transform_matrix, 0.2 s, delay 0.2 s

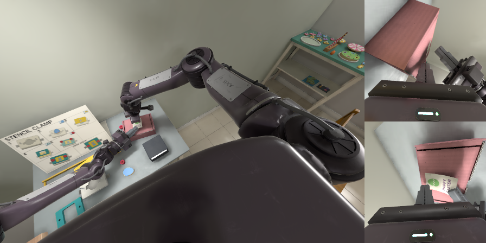R 598 37 101, 37 15 -92, -93 16 -34, 0. L 531 59 83, 51 -83 -24, 35 -6 94, 1. Base. Camera 116 -29 726, 44 -24 -86, -47 -88 0
right matrix: -0.099 -0.926 0.365 0.598 -0.975 0.163 0.148 0.037 -0.196 -0.341 -0.919 0.101; gripper: 0.000
left matrix: 0.788 0.349 0.506 0.531 0.558 -0.060 -0.828 0.059 -0.259 0.935 -0.242 0.083; gripper: 0.001
base: 0.000 0.000 0.000

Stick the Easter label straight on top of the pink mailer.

right matrix: -0.106 -0.925 0.366 0.598 -0.975 0.169 0.145 0.038 -0.196 -0.341 -0.919 0.078; gripper: 0.005
left matrix: 0.788 0.349 0.507 0.531 0.559 -0.060 -0.827 0.058 -0.258 0.935 -0.243 0.079; gripper: 0.005
